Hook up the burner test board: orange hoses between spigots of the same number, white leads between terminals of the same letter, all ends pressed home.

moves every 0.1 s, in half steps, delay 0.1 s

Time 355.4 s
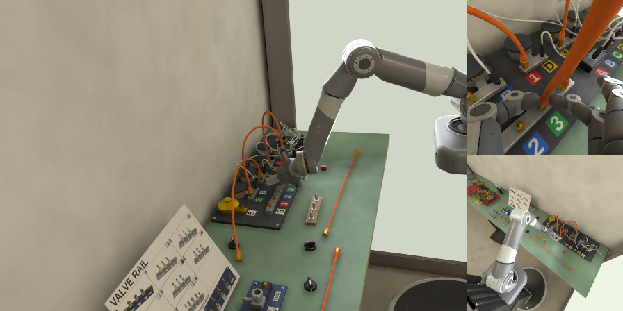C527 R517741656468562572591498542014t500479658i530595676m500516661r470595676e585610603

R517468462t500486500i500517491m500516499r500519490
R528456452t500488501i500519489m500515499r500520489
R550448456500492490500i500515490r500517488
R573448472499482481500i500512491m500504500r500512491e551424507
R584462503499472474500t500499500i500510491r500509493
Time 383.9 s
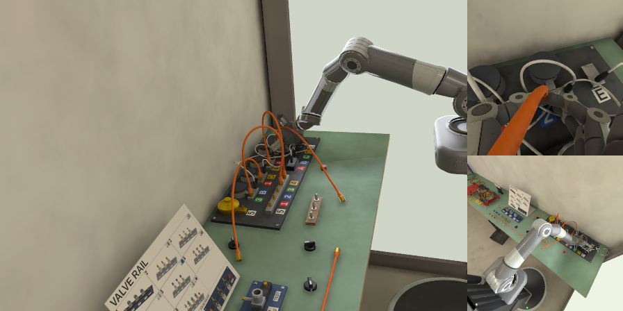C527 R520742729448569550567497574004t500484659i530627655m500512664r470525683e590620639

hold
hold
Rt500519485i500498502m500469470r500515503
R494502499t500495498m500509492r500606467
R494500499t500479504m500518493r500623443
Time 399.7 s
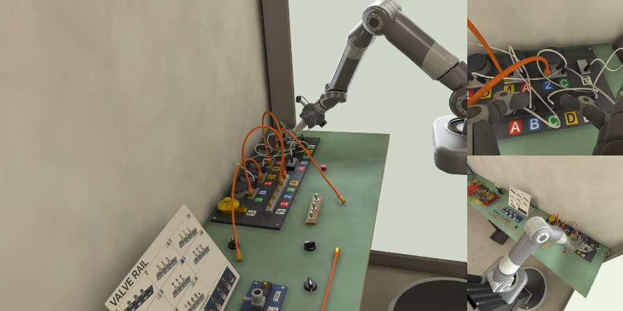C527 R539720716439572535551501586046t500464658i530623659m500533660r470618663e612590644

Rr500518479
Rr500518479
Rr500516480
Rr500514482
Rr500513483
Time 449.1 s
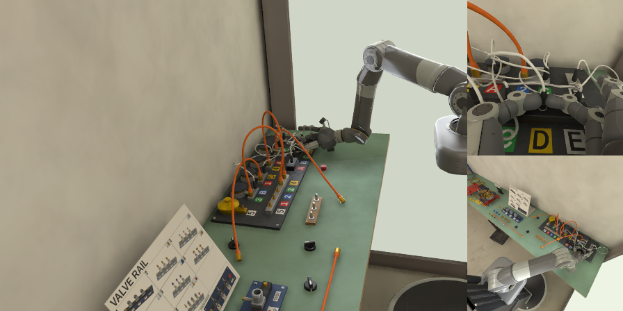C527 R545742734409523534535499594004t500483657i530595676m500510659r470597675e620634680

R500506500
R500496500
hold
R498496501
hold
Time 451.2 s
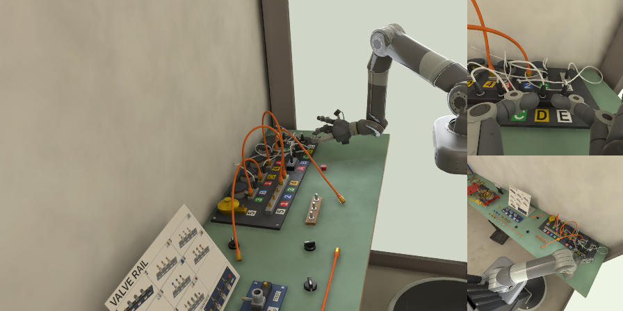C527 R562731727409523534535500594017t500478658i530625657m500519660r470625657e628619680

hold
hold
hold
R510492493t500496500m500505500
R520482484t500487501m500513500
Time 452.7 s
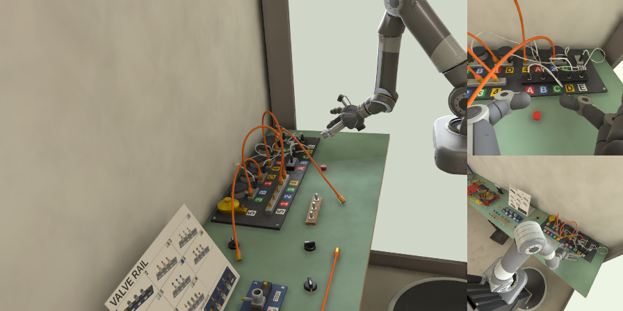C527 R570710689430561538547499588044t500465658i530625657m500533660r470625657e630574637

R488492429484508462500
R489494430486506461500
R486496430485506460500
R485498428482506459500
R484498426480506460500
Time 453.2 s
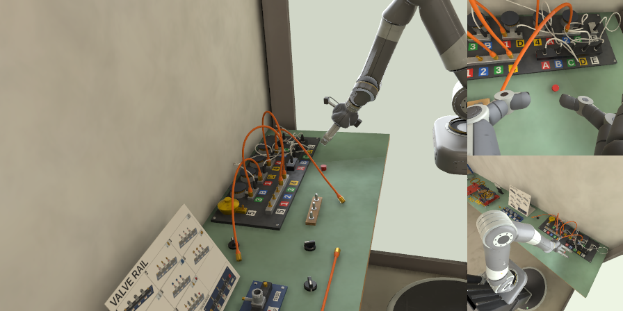C527 R568710669459586531552494585044t500465658i530625657m500533660r470625657e634565616

R486498425479506459500
R486502422476504458500e474510486
R483512417474506457500e459520504
R484530419471506454500
R485550421470506455500
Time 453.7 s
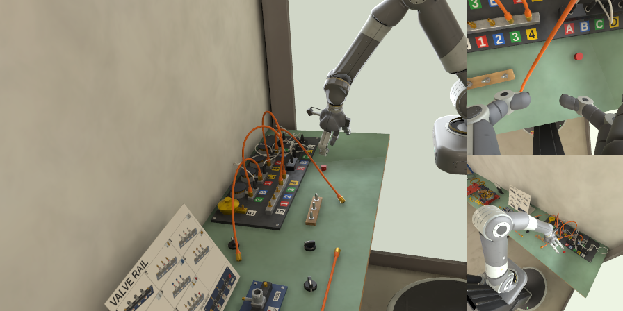C527 R565713647498599511554492584044t500465658i530625657m500533660r470625657e625569612

R485564428470508460500
R487568439474508465500
R491560451479506473500
R495548460485504481500
R498530475492502488500
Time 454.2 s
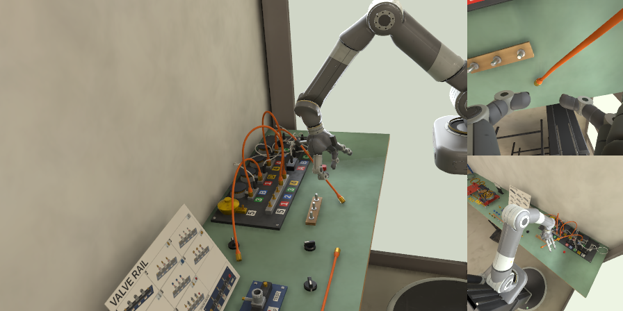C527 R563729631527596490557493582044t500465658i530625657m500533660r470625657e603586616

R499512491
hold
hold
R512528497503510508500t500507500m500495500
R523558492506518513500
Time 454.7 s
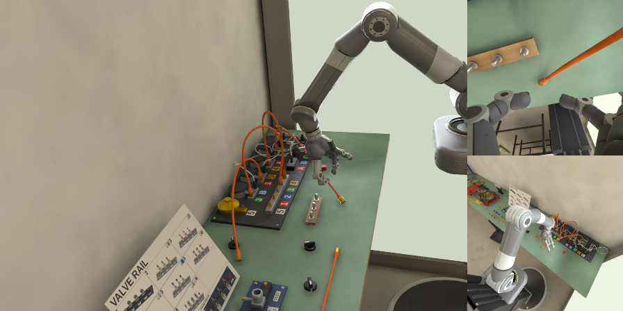C527 R564733629527596489559493580042t500466658i530625657m500532660r470625657e602588617

R527570489509520513500m500495500
R525566490509520513500t500504500m500495500
R525558490509520513500m500495500
R523546492509518513500t500502500m500495500
R513528494507510510500t500502500m500495500
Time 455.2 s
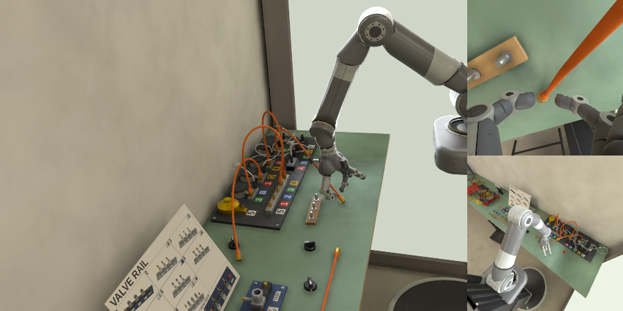C527 R571750627513599492574495567027t500473658i530625657m500524660r470625657e598592616

R505516497t500503500m500495500
R502508499t500504500m500495500
Rt500504500m500495500
Rt500504500m500495500
Rt500504500m500495500
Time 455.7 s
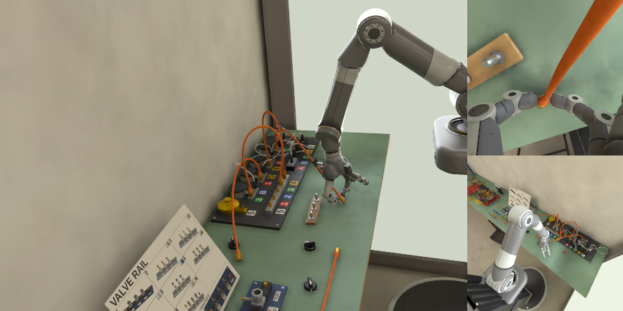C527 R571752626511599494575496566016t500477658i530625657m500517660r470625657e598592616

Rt500504500m500495500
Rt500500499m500498499
Rt500502498i500496504m500496497r500497502
Rt500503497i500493506m500493496r500493506
Rt500504497i500493506r500492506
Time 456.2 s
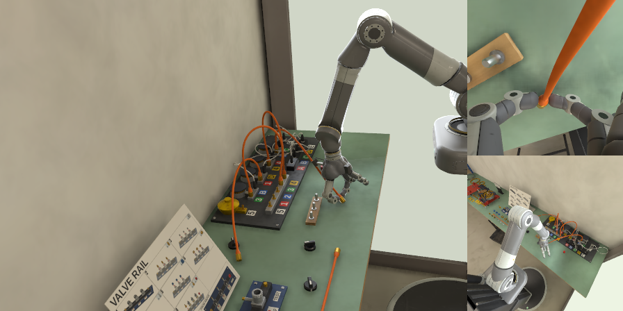C527 R571752626511599494575496566012t500478658i530622660m500514659r470622660e598592616

Rt500505498i500492506m500493497r500492506
Rt500506498i500492506r500492506
Ri500492506m500493497r500492505
Ri500492505r500492505
R500498500t500508496i500493505m500489495r500492505
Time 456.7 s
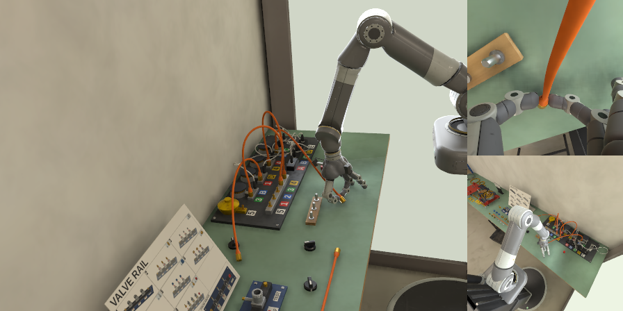C527 R571752626512599494575496566011t500479658i530610669m500513659r470609669e598592616

R500490500t500516491i500496502m500477486r500493504
R500478500t500524484i500497502m500466474r500494503
R500464500t500526482m500463470r500494503
R494450499t500527481i500496502m500462469r500494503e530466494
R479440495501502504500r500495503
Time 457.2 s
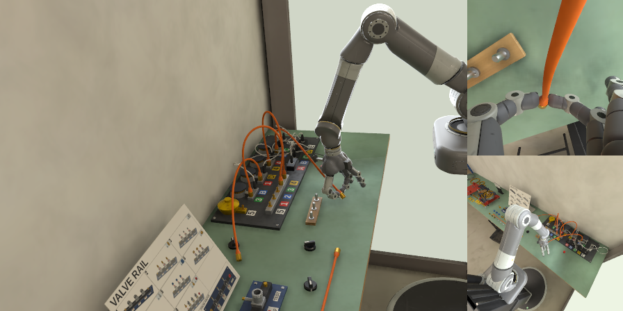C527 R570744626511599494575496566010t500480658i530604672m500513660r470600674e602587614

R463436491501504512500i500496502r500496502
R451440485501504526500t500527480i500496502r500497501
R442448481501504540500
R448462484500504546500i500496502m500461468r500499501
R457474486501504545500
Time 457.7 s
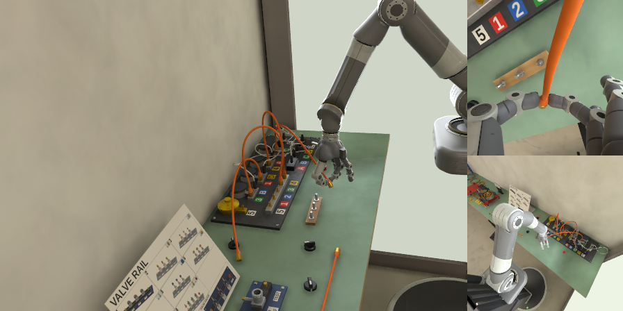C527 R557730622483598494575517563010t500480659i530599675m500513660r470595676e615575615

R462482490504502541500
R467486491503500537500i500498501
R470488491504500534500
R461484492509502535500e509518567
R446482491519502538500e487522538
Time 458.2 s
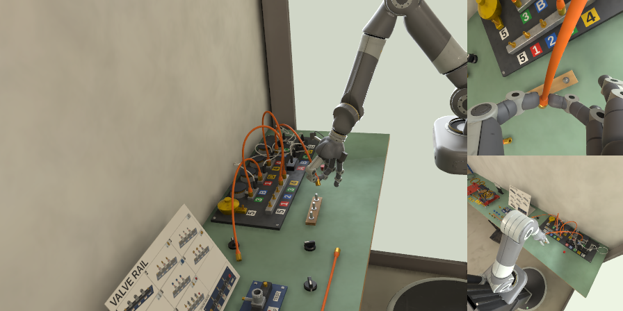C527 R546725619451587500567538564010t500480659i530596676m500513660r470595677e622576632

R440484497526504531500e467518491
R448488506531510513500e458510449
R457492515533514502500e459508431
R466496518533518495500e457512423
R472500519532522490500e458516417
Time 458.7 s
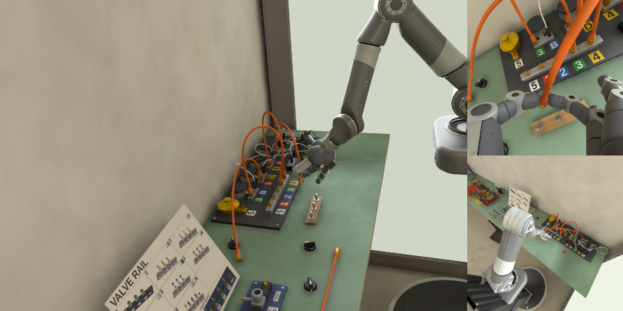C527 R533721623443577528569527567010t500480659i530596676m500513660r470595677e612579620

R473502518531524489500e456522421
R476502518533528488500e453532430
R477504520533530488500e450544440
R474510522532530486500
R467512527532532486500
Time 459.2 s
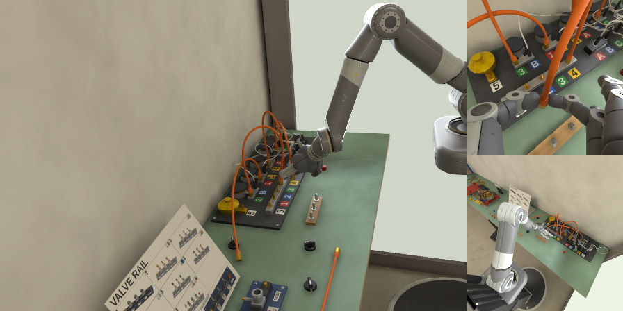C527 R526722629463570561586501551010t500480659i530596676m500513660r470595677e599589603

R460520537523524492500
R450530548
R454534550
R465536538
R478534522
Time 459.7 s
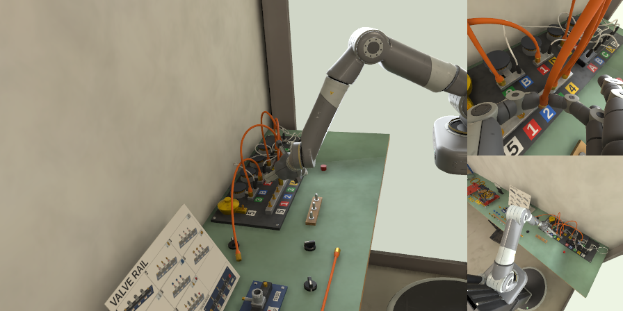C527 R515730641473565571591493541010t500480659i530596676m500513660r470595677e589604603

R491530511
R499518506
hold
R499500498
hold
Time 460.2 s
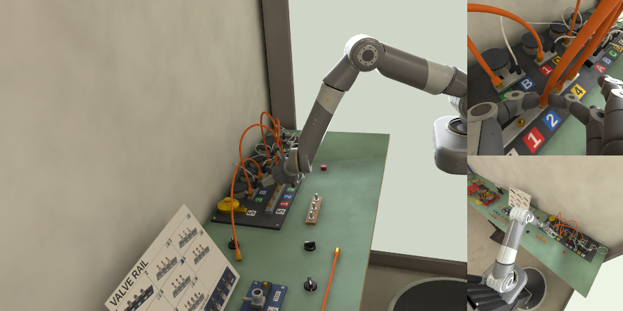C527 R514734642472564571591493542010t500480659i530596676m500513660r470595677e587607604

hold
hold
R499504503503500501500
R496510505506500501500
R498510504
R499508503
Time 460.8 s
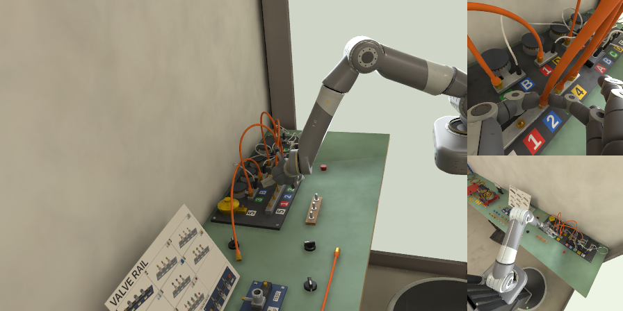C527 R513735643472563573591492542010t500480659i530596676m500513660r470595677e585609603

R499506503
R499508503
R501510502
R501510502
R500510500
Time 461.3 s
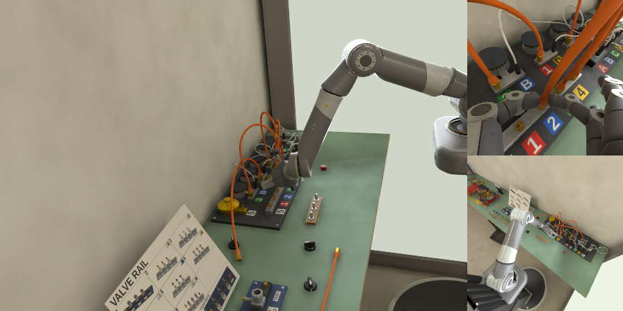C527 R513738644472563573591493541010t500480659i530596676m500513660r470595677e585611603

R499512498
R500514500
R500514500
R502520499
R502524499
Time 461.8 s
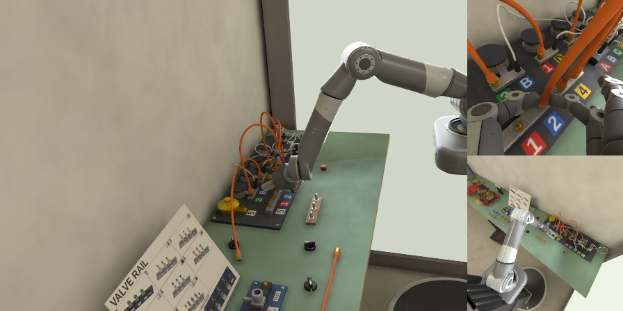C527 R513740644472563573591493542010t500480659i530596676m500513660r470595677e583614602

R502522499
R502526499
R502532499
R502536499
R502534499
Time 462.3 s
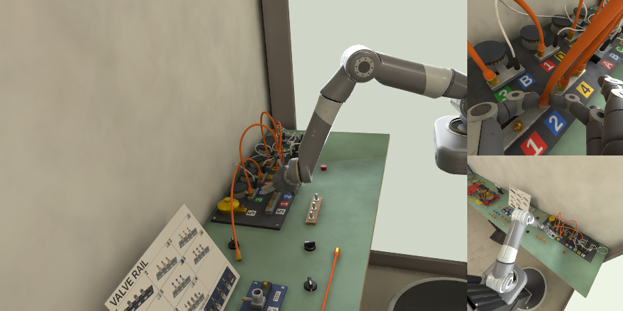C527 R513742644471562573591493542010t500481658i530596676m500514660r470595677e583615602

R502540499
Re489526505
hold
hold
hold
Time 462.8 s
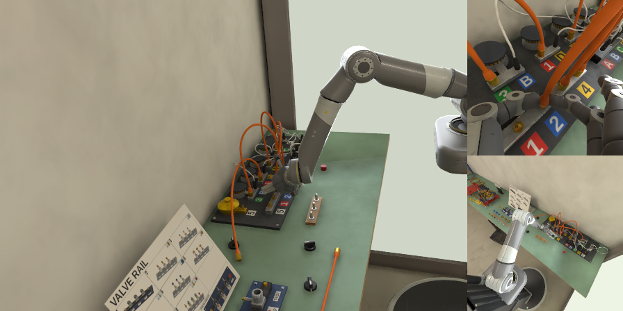C527 R513742644471562573591493542010t500481658i530596676m500514660r470595677e582616603

R502528499
R502516499
R500504500501500497500
R500496500
hold
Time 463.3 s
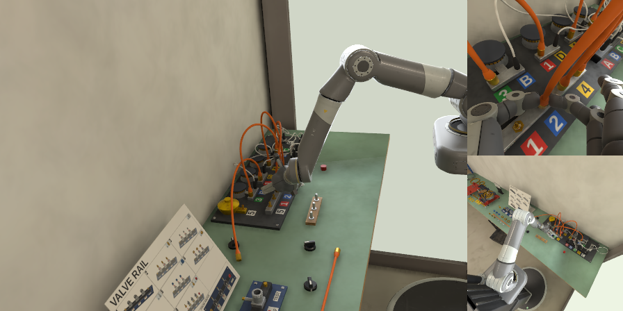C527 R513742644472563572591493542010t500481658i530596676m500514660r470595677e583614603

R498496501
hold
R499496503
Rt500520487m500468477
R499498503t500507496m500487494
R499502503t500499500m500500501
Rt500498500m500502500
R500502500t500497500m500503500
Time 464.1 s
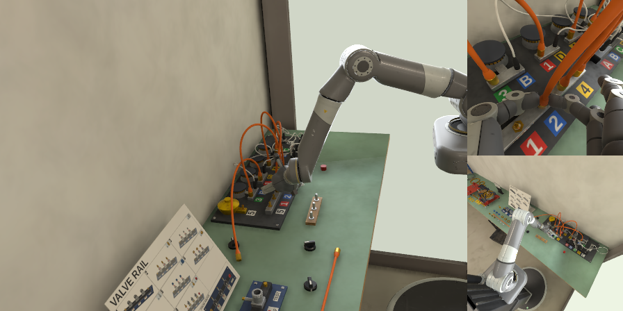C527 R513742644472562573591492542012t500479659i530596676m500514661r470595677e583615603

R503494491t500496500m500504500
R510480479t500488500i500514492m500513499r500515492
R516466460t500485500i500517490m500517499r500522487
R521456445t500489500i500516490m500513499r500522486
R521446428493504500500t500495500i500516489r500514490
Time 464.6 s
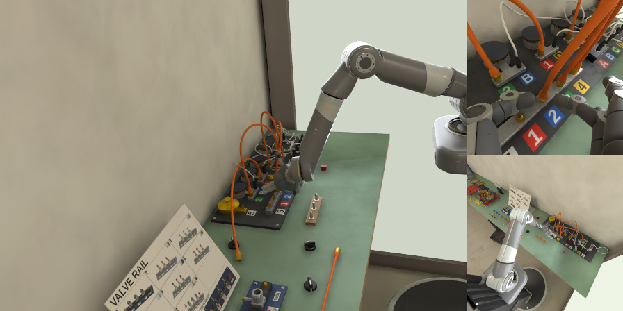C527 R515737637472563573590492542038t500468658i530609669m500529660r470611668e586608599

R520442412484508501500i500513490r500510492
R514442403475512502500
R507448396465516502500i500504497r500504496e534452511
R500452393460520501500i500505496e529462521
R495458392456524499500i500504497e519474521
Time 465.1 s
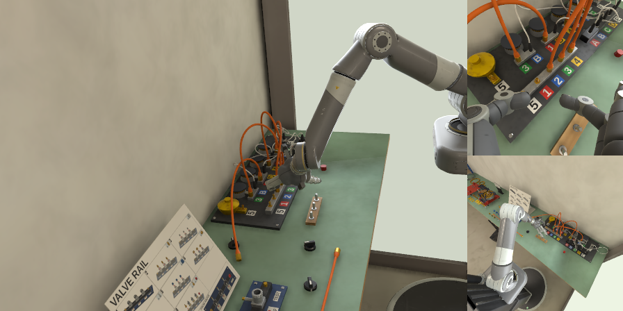C527 R519722611477577560594503533044t500465658i530622659m500533660r470623658e595594598

R484474390453526498500e502494521
R470490392454528497500e486518519
R460508394455530494500e469544526
R452518397454530493500e453572544
R449522397456528491500e445596554
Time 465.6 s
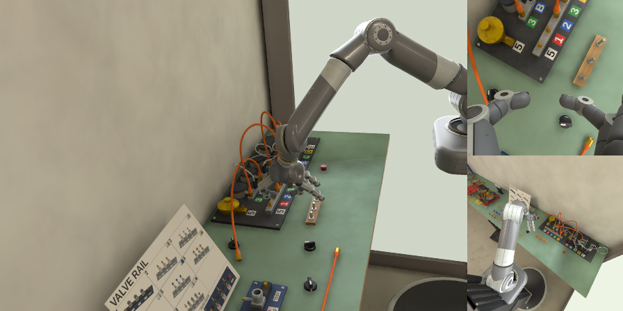C527 R513719580491596528600508504044t500465658i530625657m500533660r470624657e590601604

R450522401460526491500e446612546
R454520410467524491500e454612524
R459518421474520493500e465600505
R469516439481514496500e473584496
R478512457486508497500e484560491
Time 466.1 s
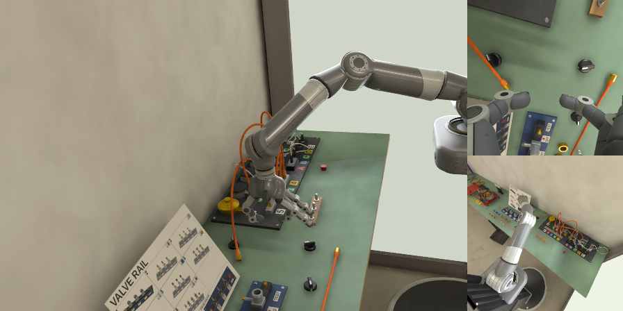C527 R501724555502600499598497481044t500465658i530625657m500533660r470624657e578629608

R488506479e491530494
R497502492497502499500
hold
R500500500
hold
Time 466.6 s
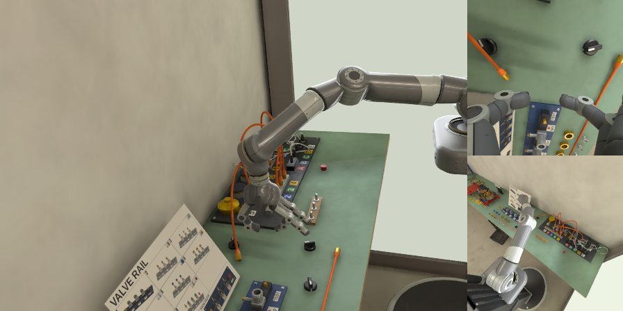C527 R499725550504600494598495479044t500465658i530625657m500533660r470624657e577634607

hold
hold
R497500499
hold
R500500500
hold
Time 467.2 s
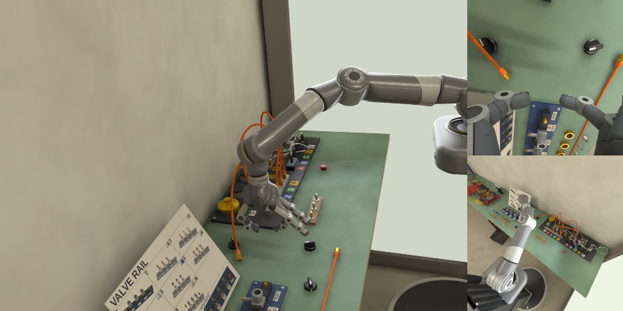C527 R499725550504600494598495479044t500465658i530625657m500533660r470624657e577634607

hold
B504500500
B516500500
B532500500
R495504503500500500500 B543500499
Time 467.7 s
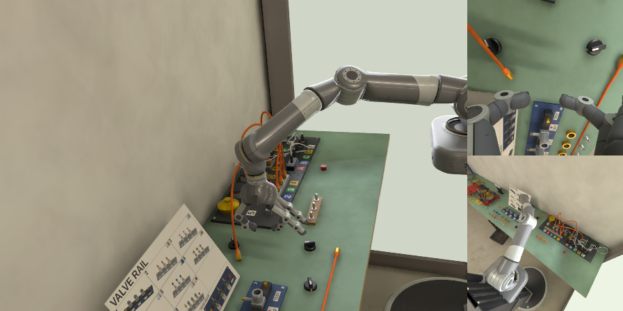C527 R493724552503600494598496479044t500465658i530625657m500533660r470624657e571634609

B546500499
B541500500
B529500500
hold
R503496498
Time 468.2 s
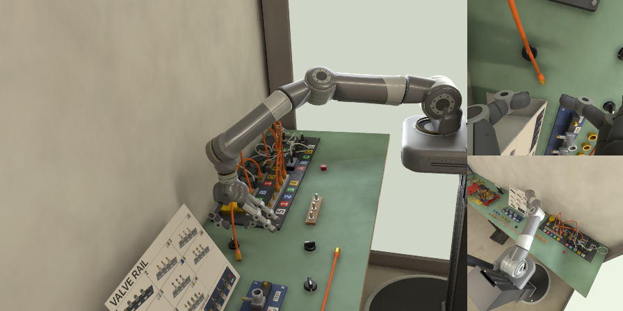C527 R474726559504600494598495478044t500465658i530625657m500533660r470624657e553633615

hold
hold
hold
hold
hold
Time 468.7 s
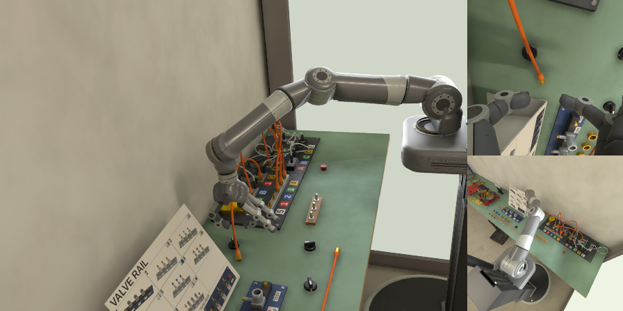C527 R475725558503600494598495478044t500465658i530625657m500533660r470624657e554633615

hold
hold
hold
R499536498496488501500t500506499m500496500e495540513
R494572499491476501500t500507499m500495500e490570517
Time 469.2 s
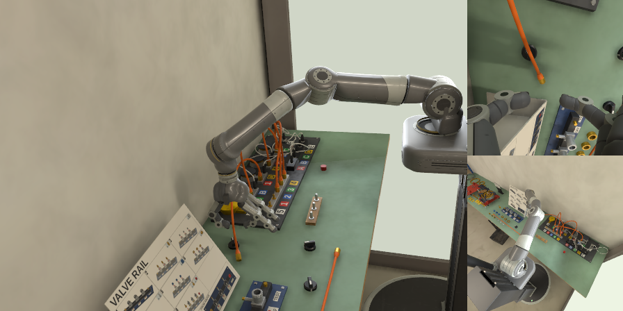C527 R475727558503600493598496482043t500466658i530625657m500532660r470624657e553637616

R492590498488472501500
R493586497488472501500t500504500m500495500
R494576499489470502500t500503500m500495500
R493560500489474502500m500495500
R496540501494484502500t500503500m500495500
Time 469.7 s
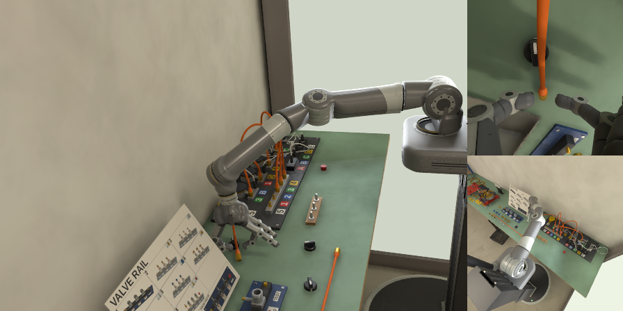C527 R473749557506599484599495510028t500472658i530625657m500524660r470624657e552655615

R499522498t500503500m500495500
R501508497t500503500m500495500
Rt500504500m500495500
Rt500504500m500495500
Rt500504499m500495500
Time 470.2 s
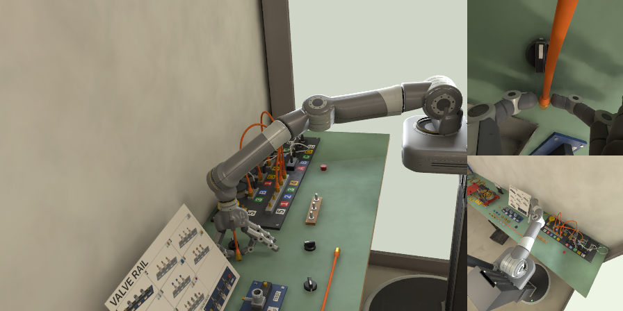C527 R473752557506598484599496512017t500477658i530625657m500517660r470624657e552657615

Rt500504499m500495500
Rt500501499m500499500
Ri500499501m500498498r500499501
Rt500502498i500494505m500495497r500495504
Rt500504498i500493506m500493496r500493506
